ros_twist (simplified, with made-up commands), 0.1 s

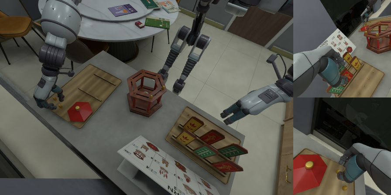R 930 -325 59, 0 -1 -100, 100 -1 0, 28, tips 21 33 154, 34 82 155, 9 82 154. L 567 404 254, 0 -1 -100, -91 41 0, 40, tips 22 -28 153, 34 -88 155, 9 -88 154. Base. Camera 970 216 704, -48 -24 -85, -57 81 9

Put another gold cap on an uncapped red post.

right_twist: {linear: {x: -0.003, y: 0.003, z: -0.057}, angular: {x: 0.00, y: 0.00, z: 0.04}}
right_gripper: {position: 0.017}
right_thumb: {thumb_x: 0.000, thumb_y: 0.000, thumb_z: 0.000}
right_index: {index_x: 0.000, index_y: 0.000, index_z: 0.000}
right_middle: {middle_x: 0.000, middle_y: -0.010, middle_z: 0.000}
left_twist: {linear: {x: 0.000, y: 0.000, z: 0.000}, angular: {x: 0.00, y: 0.00, z: 0.00}}
left_gripper: {position: 0.040}
left_thumb: {thumb_x: 0.000, thumb_y: 0.000, thumb_z: 0.000}
left_index: {index_x: 0.000, index_y: 0.000, index_z: 0.000}
left_middle: {middle_x: 0.000, middle_y: 0.000, middle_z: 0.000}
cmd_vel: {linear: {x: 0.000, y: 0.000}, angular: {z: 0.00}}
